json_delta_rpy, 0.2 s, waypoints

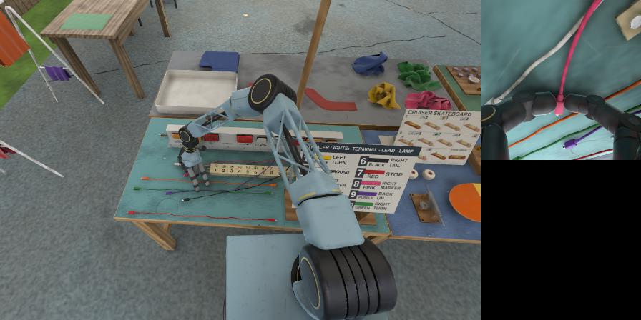R 625 461 854, -22 20 -96, -76 -65 4, 8, tips 0 -17 156, 30 124 157, 0 14 159, -30 123 158. Base. Head -2 57. Camera 10 201 1909, 55 -2 -83, -3 -100 0

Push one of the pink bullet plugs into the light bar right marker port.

{"arm": {"position": {"x": -1.8, "y": -1.9, "z": -3.6}, "rotation": {"roll": -0.2, "pitch": 0.0, "yaw": -0.3}, "grip": 0.00, "thumb": {"thumb_x": 0.0, "thumb_y": 8.4, "thumb_z": -3.4}, "index": {"index_x": 0.0, "index_y": -9.6, "index_z": 7.6}, "middle": {"middle_x": 0.0, "middle_y": -14.7, "middle_z": -7.4}, "ring": {"ring_x": 0.0, "ring_y": -13.2, "ring_z": 10.4}}, "head": {"pan": -0.1, "tilt": 0.0}}
